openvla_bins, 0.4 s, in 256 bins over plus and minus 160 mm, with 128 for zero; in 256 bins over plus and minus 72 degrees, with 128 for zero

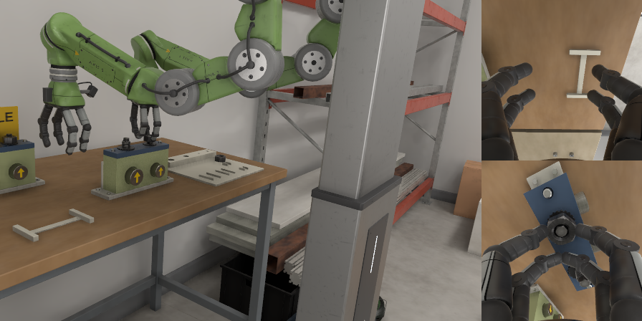R -283 -74 1292, -9 97 25, 56 25 -79, 28, tips 18 -22 146, 18 22 146, -18 6 141, -18 -6 141. L -419 -39 1046, -8 96 25, 82 21 -53, 70, tips 18 43 146, 18 -43 146, -18 -43 146, -18 43 147. Base. Camera 426, 9 -96 -25

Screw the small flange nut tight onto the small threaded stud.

127 126 139 121 211 149 25 128 127 128 128 129 129 128 129 129 128 127 129 128 128 128 128 128 128 141 128 128 128 128 128 128 128 128 128 128 128 128 128 128 128
